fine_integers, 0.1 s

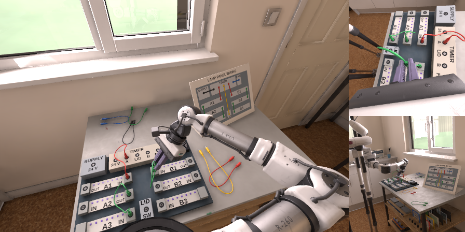R 550 -43 141, -20 60 -78, 95 32 0, 10. Base. Camera 249 -23 669, 70 -20 -69, -28 -96 0
54965,-4252,14150,-14808,-20622,-5283,996,0,0,0

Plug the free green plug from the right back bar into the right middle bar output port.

53041,-3656,12457,-15161,-19681,-5963,21,-3,2,0
